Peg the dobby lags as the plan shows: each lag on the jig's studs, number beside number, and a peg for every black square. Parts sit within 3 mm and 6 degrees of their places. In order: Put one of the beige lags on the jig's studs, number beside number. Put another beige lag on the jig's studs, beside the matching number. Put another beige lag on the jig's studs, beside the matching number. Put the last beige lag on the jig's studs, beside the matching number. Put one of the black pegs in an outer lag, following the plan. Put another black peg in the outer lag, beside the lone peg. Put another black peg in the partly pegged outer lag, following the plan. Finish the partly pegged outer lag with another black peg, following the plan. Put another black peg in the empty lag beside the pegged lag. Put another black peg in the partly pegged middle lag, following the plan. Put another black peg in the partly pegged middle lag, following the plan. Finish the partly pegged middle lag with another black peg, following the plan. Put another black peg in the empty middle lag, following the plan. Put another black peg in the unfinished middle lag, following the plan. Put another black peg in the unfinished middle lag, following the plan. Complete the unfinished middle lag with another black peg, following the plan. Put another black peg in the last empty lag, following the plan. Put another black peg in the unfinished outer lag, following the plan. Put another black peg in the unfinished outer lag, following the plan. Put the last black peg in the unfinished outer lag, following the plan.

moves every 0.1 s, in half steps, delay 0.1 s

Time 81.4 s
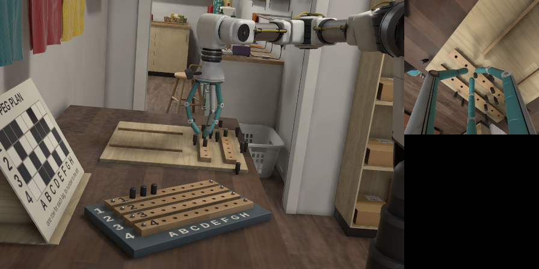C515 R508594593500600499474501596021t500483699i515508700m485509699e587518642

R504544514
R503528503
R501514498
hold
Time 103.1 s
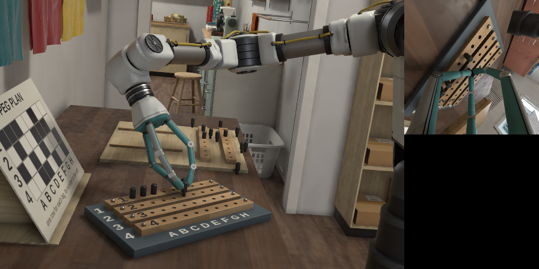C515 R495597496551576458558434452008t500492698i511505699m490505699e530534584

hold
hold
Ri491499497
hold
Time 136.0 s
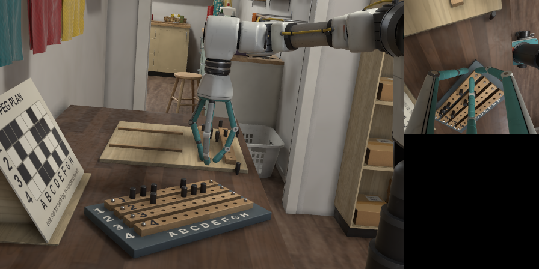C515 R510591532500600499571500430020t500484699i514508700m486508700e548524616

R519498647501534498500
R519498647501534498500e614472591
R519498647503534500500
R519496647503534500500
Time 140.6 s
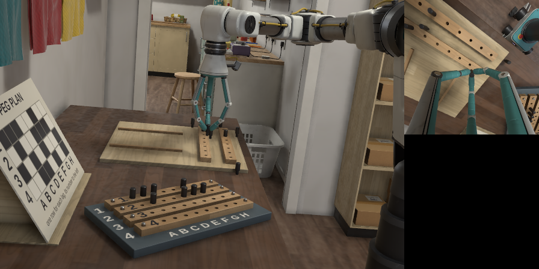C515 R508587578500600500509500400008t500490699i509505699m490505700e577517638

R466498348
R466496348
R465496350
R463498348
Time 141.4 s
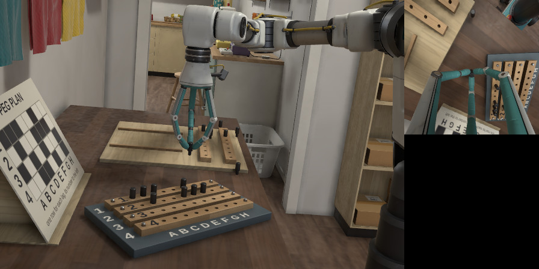C515 R497587531501600500509500400008t500490699i509505699m490505699e542522610

R466498348
R465498347
R465498347
R465496350
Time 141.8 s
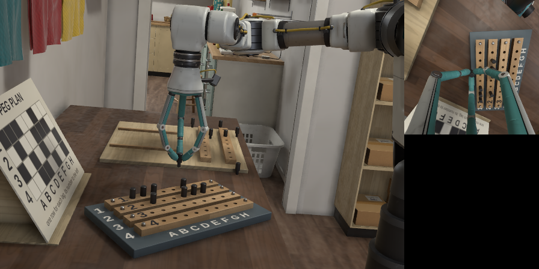C515 R491587508501600500509500400008t500490699i509505699m490505699e530523590

R465496350
R465498350e457490362
R465502355
R469506366
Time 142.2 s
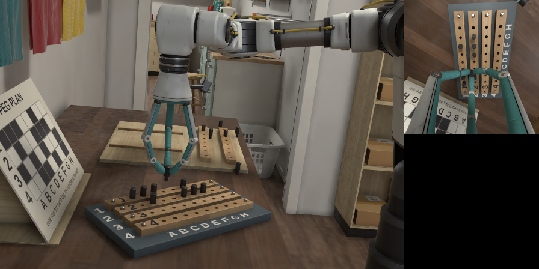C515 R486587485501600500509500400008t500490699i509505699m490505699e523522568

R477516397
R486524430
R494528461
R499524483
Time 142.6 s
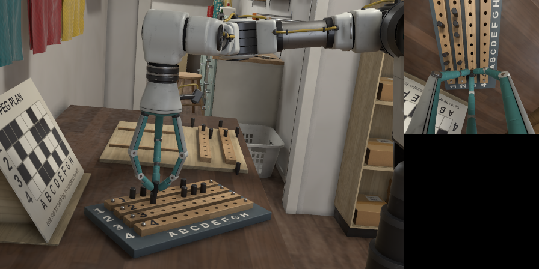C515 R483590472501600500509500400008t500490699i509505699m490505699e522523555

R501516493
R501510498
hold
hold
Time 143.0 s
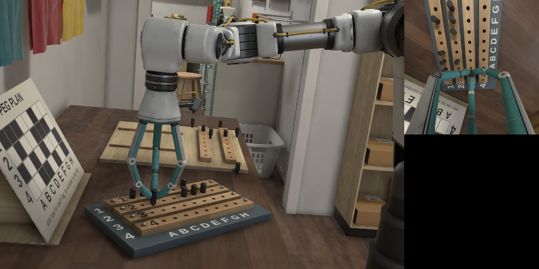C515 R483593471500600499509499400008t500490699i509505699m490505699e522524554

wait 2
R503504497
R503510497
R503514497
R501516498
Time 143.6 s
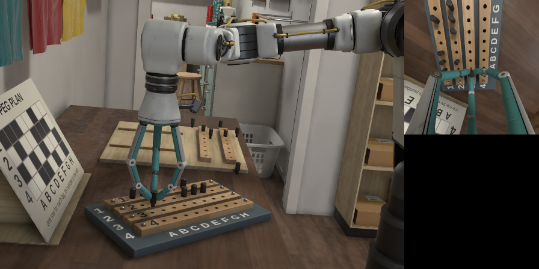C515 R483594471500600499509499400008t500490699i509505699m490505699e522525554

R501518498502502501500
R501520498
R501522498
R501522498t500504499i493496497m507497497
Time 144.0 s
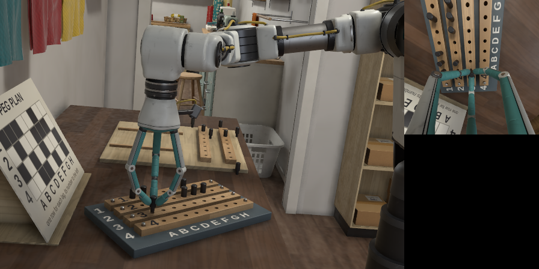C515 R483597471500600500509500400008t500490699i509505699m490505699e523527554

R501516498t500501500i498499499m502499499
Rt500499500i501500500m499500500
R503502497t500499500i501501500m499501500
Rt500498500i501501500m498501500
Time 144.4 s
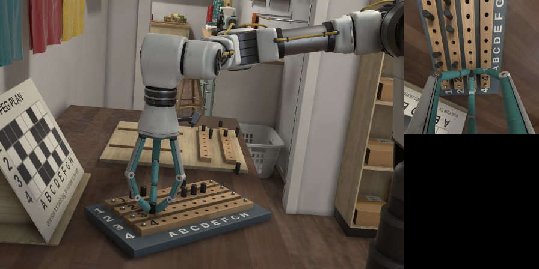C515 R483599471500600500509500400011t500488699i511505699m489505699e523528554

Rt500498500i502502500m498501500
Rt500497500i503502500m497502500
Ri503502500
Rt500498500
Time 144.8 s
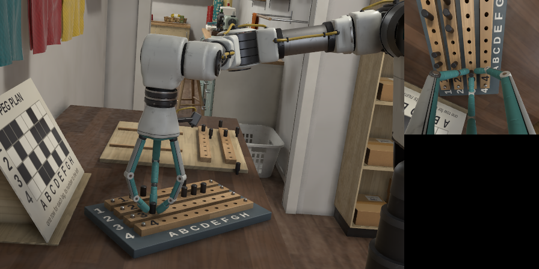C515 R483599471500600500509500400017t500485699i513507700m487507699e523528554

Rm499501500
hold
Rt500499500
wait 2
R501480498
R502464501
R505452512
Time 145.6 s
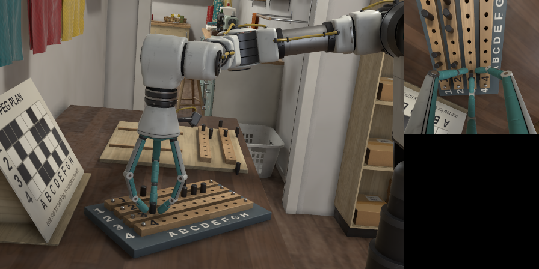C515 R483599471500600500509500400021t500483699i514508700m485508699e523527554

R510454532
R517464567e504484569
R524476599e511490601
R529486627e522496626
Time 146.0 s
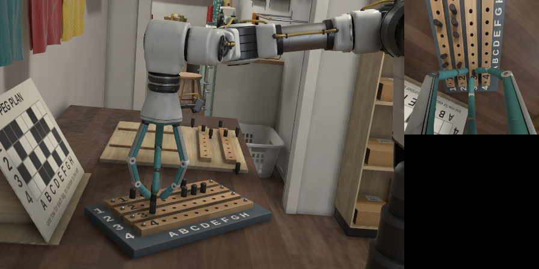C515 R484592477499600500509500400021t500483699i514508700m485508699e523525563

R533494643e533500638
R535496648
R535498650
R537498652
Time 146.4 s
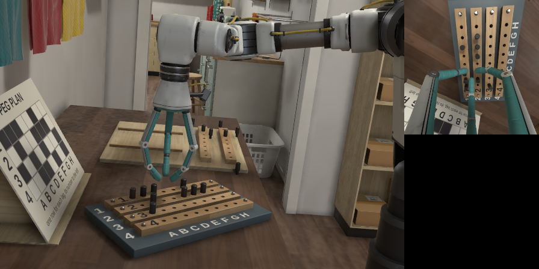C515 R488591499499600499509499400021t500483699i514508700m485508699e528525585

R537498652
R535498650
R535498650
R535498650
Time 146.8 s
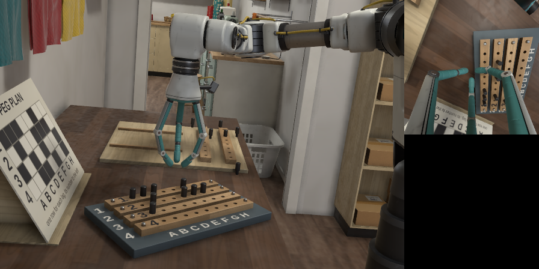C515 R493591523499600499509499400021t500483699i514508700m485508699e539525605

R535498650e591484609
R535498650e596480603
R535496650e603476598
R535498650
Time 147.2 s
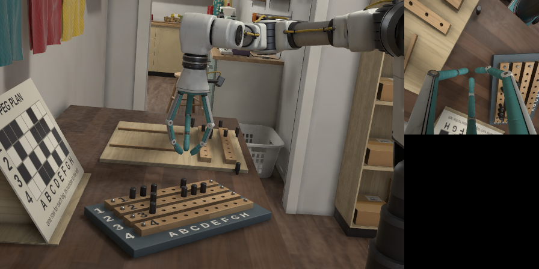C515 R497591546499600500509500400021t500483699i514508700m485508699e554522623

R535496650
R535498650
R535496650
R535498650
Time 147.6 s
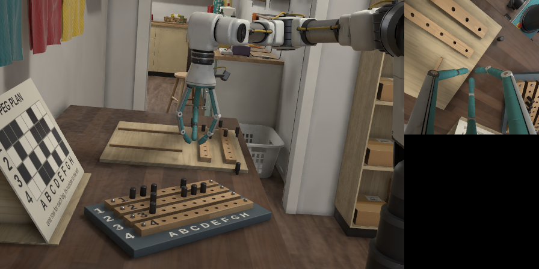C515 R502591570499600499509499400021t500483699i514508700m485508699e571519635

R535498650
R535496650
R535496650
R537498652
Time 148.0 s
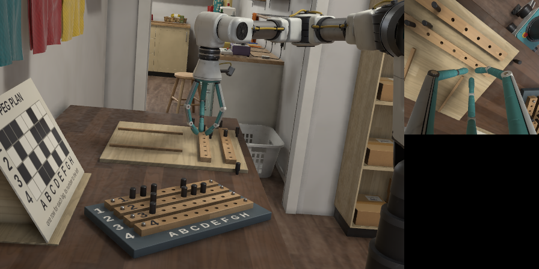C515 R507591594500600499509499400021t500483699i514508700m485508699e588515643

R535498650
R533502646
R532510635
R526528606
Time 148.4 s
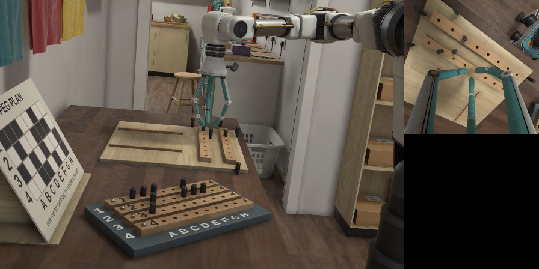C515 R512592618500600499509499400021t500483699i514508700m485508699e601512646

R517544572
R512552539
R505546515
R503530503
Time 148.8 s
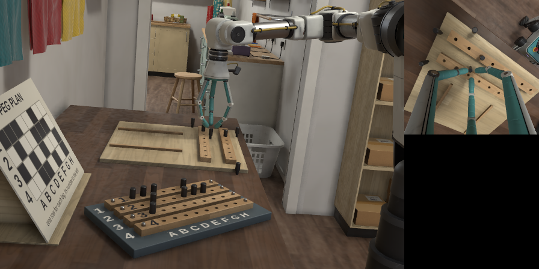C515 R514598629500600499509499400021t500483699i514508700m485508699e604512647

hold
R501504498
hold
hold
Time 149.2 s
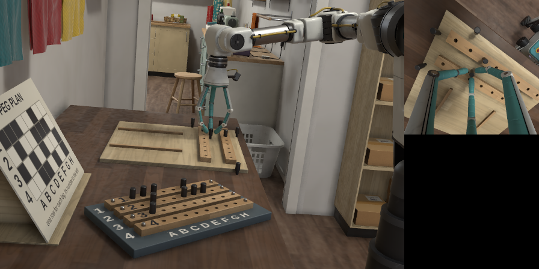C515 R514601630500600500509500400021t500483699i514508700m485508699e604512647

hold
R503498497t500504500i495498500m504498500
hold
R501498496t500504500i496498500m504498500
Rt500504500i496497500m504498500
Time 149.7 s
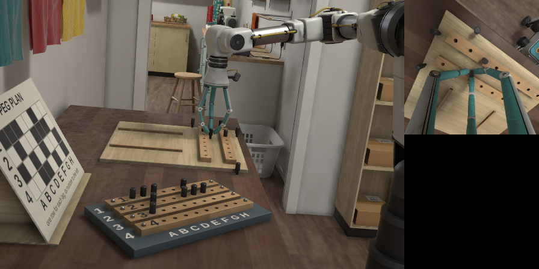C515 R514602630500600500509500400012t500487699i510506700m489506699e604512647

Rt500504500i496497500m504498500
Rt500499500i499499500m501500500
Rt500503498i494497497m506497497
Rt500506498i491495496m509495496
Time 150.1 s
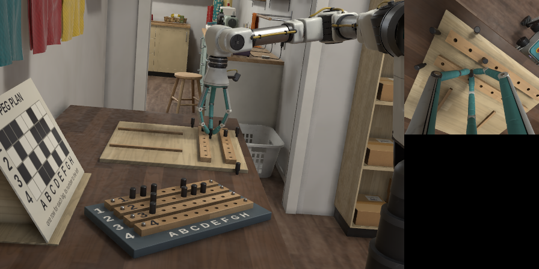C515 R514602630500600500509500400010t500487699i509505700m490506700e604512647

R501490498t500507498
R501474498
R502452494
R500428487
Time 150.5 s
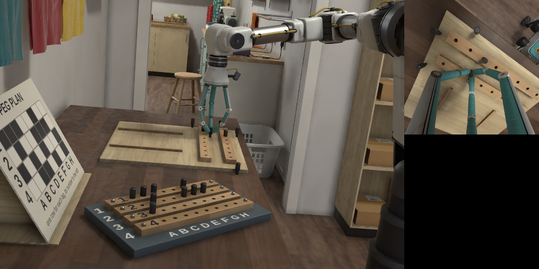C515 R514599630500600500509500400009t500489699i508505699m490506699e604512647

R497420466m507495497
R492428438
R487448405e464498496
R483470378
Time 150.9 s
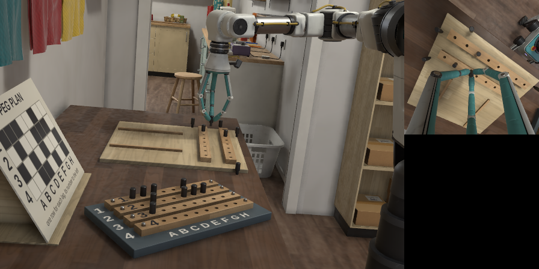C515 R513588622499600500509500400009t500489699i508505699m490505699e602511647

R480484363
R479492351
R479496348
R479498348
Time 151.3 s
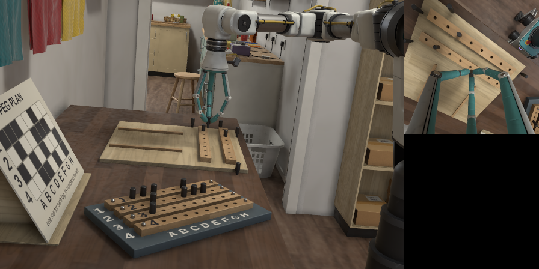C515 R510587601500600500509500400009t500489699i508505699m490505699e591513644

R479498348498500499500
R479498348e400516460
R479496348e398516453
R479496348
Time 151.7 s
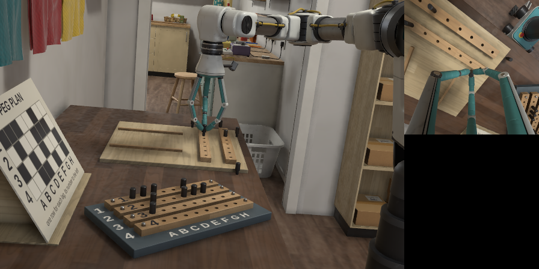C515 R506587577500600500509500400009t500489699i508505699m490505699e575516638

R479496348
R479498348
R479498348
R479498348
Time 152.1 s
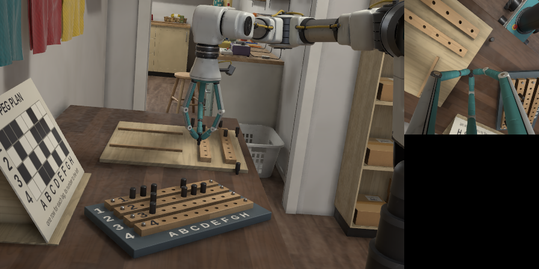C515 R503587554501600500509500400009t500489699i508505699m490505699e558520627

R479498348e403512410
R480498347
R480496347
R479496348
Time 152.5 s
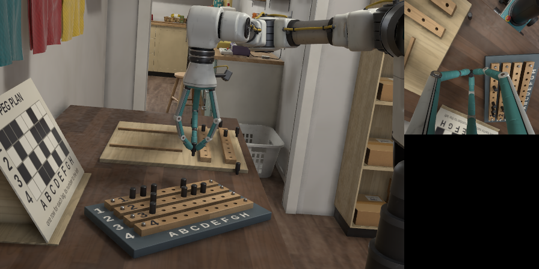C515 R500587531501600500509500400009t500489699i508505699m490505699e543522611

R479496348
R481498350
R481498350
R482498348
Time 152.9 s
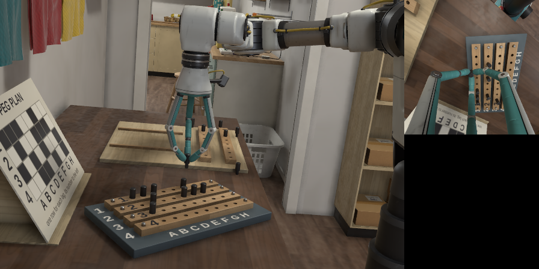C515 R497587508501600500509500400009t500489699i508505699m490505699e531523592

R481500353e451498372
R481504358e460496377
R483510381
R490520413
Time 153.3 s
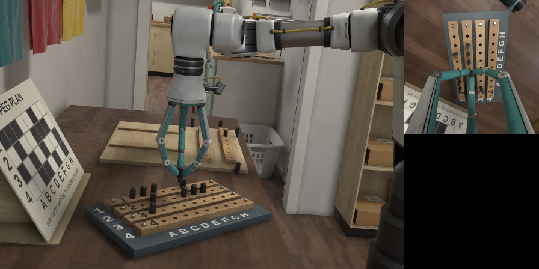C515 R494587486501600500509500400009t500489699i508505699m490505699e524523571

R494526448
R498526475
R499520489
R501514496
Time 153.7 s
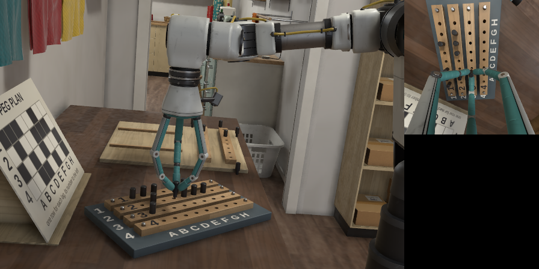C515 R493591479501600500509500400009t500489699i508505699m490505699e523525566

Rm507494497
hold
hold
hold
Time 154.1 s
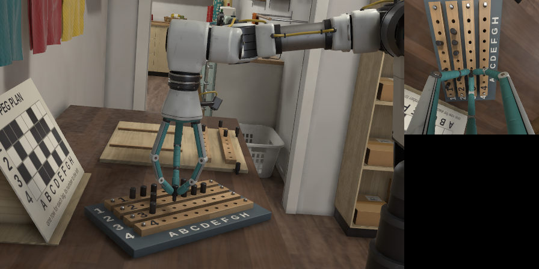C515 R493593479500600500509499400008t500489699i508505699m490505699e524526566

R503504497
R503510497
R504514498
R504516498
R504518498
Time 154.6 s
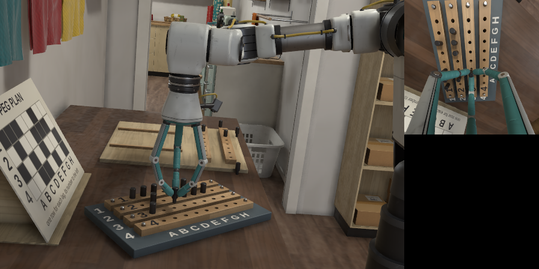C515 R493594479500600500509500400008t500489699i508505699m490505699e524527566

R503520497
R501522498
R501522498t500504499i495496498m506496498
R501516498t500501499i498499499m502499499
